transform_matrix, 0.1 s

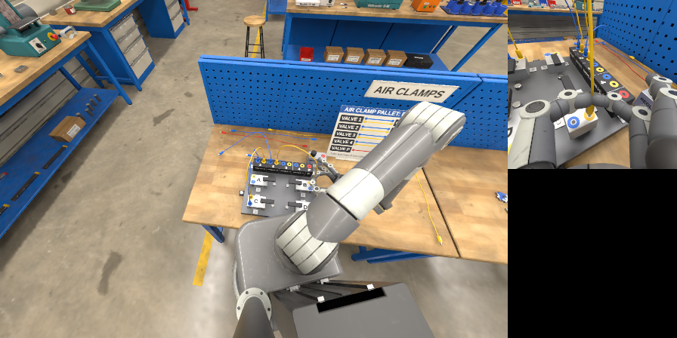R 367 -224 115, 71 64 -30, 68 -73 4, 0, tips 0 -11 158, 30 94 177, 0 6 160, -30 94 176. Base. Camera 7 144 890, 51 -10 -85, -19 -98 0
matrix: 0.193 0.681 0.707 0.367 0.227 -0.732 0.643 -0.224 0.955 0.036 -0.296 0.115; gripper: 0.000; thumb: 0.000 -0.011 0.158; index: 0.030 0.094 0.177; middle: 0.000 0.006 0.160; ring: -0.030 0.094 0.176
base: 0.000 0.000 0.000

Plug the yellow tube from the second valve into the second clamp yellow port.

matrix: 0.195 0.680 0.707 0.369 0.227 -0.732 0.642 -0.222 0.954 0.036 -0.297 0.109; thumb: 0.000 0.001 0.150; middle: 0.000 -0.013 0.148
